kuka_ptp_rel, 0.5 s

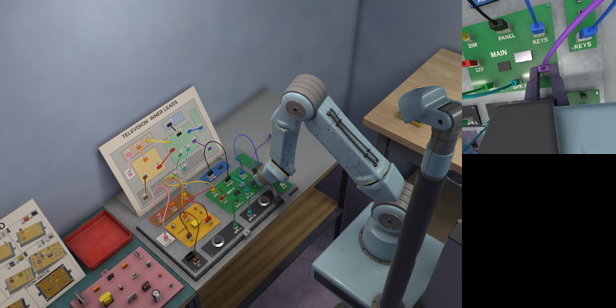R joints -15 40 -3 134 21 -37 10, 535 80 54, 62 1 -78, 1 -100 0, 15. Torso joints 573. Base. Camera -267 877 1343, 53 -46 -71, -71 -70 -7

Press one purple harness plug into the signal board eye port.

GRIP(25.3)
